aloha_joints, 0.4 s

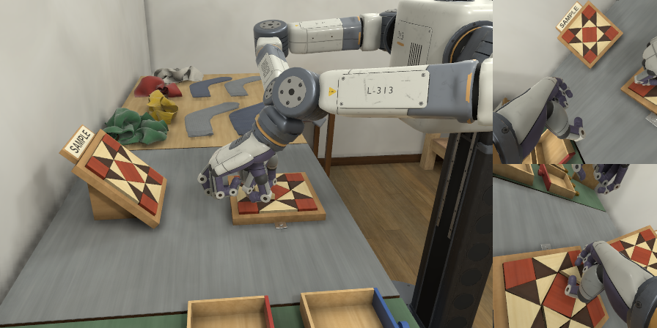R joints 86 11 -103 100 -128 53 -121, 485 129 32, -1 1 -100, 71 71 0, 14, tips 18 27 107, 17 66 109, 6 45 63, -10 43 56, -22 42 51. L joints 112 70 -119 112 74 -48 35, 551 308 123, 0 0 -100, -97 26 0, 30, tips 16 -16 107, 16 -78 107, 6 -43 74, -10 -40 66, -21 -39 60. Torso joints 649. Camera 587 899 475, -8 -90 -43, -100 9 0
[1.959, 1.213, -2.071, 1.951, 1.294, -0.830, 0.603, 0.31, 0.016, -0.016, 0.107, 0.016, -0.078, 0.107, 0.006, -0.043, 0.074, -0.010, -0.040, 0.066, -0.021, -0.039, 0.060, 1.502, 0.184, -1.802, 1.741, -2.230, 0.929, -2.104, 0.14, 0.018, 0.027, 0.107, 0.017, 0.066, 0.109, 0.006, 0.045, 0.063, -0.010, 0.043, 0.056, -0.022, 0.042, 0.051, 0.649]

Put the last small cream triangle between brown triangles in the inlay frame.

[1.959, 1.213, -2.071, 1.952, 1.294, -0.830, 0.603, 0.31, 0.015, -0.016, 0.107, 0.015, -0.078, 0.107, 0.006, -0.043, 0.074, -0.010, -0.040, 0.065, -0.021, -0.039, 0.060, 1.481, 0.181, -1.814, 1.731, -2.257, 0.917, -2.097, 0.00, 0.018, 0.033, 0.104, 0.019, 0.058, 0.106, 0.006, 0.045, 0.063, -0.010, 0.043, 0.055, -0.021, 0.041, 0.052, 0.649]
